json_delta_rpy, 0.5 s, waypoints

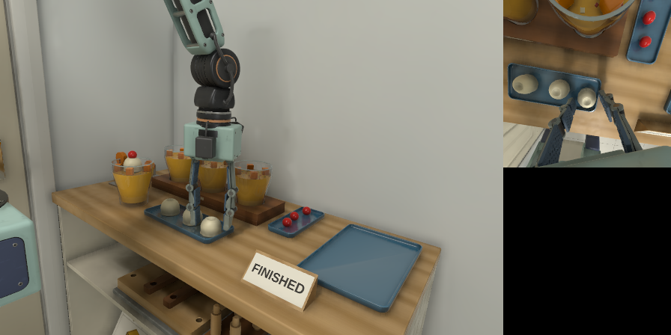R 423 -27 43, 0 0 -100, 43 -90 0, 54. Base. Camera -2 -445 298, 77 59 -25, 62 -78 6

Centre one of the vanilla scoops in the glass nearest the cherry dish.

{"arm": {"position": {"x": 0.0, "y": -0.1, "z": 0.3}, "rotation": {"roll": 0.0, "pitch": -0.1, "yaw": 0.0}, "grip": 0.23}, "base": {"forward": 0.0, "left": 0.3, "turn_left": 0.0}}
